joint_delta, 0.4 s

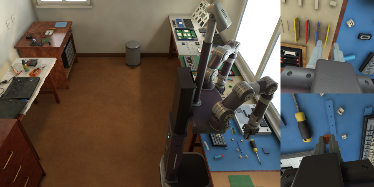R joints -16 35 41 103 0 1 106, 341 -106 104, 0 0 -100, -100 -1 0, 13. L joints 41 42 37 112 0 -10 -40, 252 353 81, -1 -1 -100, 0 -100 1, 25. Torso joints 799. Base. Camera -454 -1126 1435, 2 75 -66, 100 -2 0

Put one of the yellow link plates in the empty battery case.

R500499502499494500506487 L502572517440502465495500 B500500500
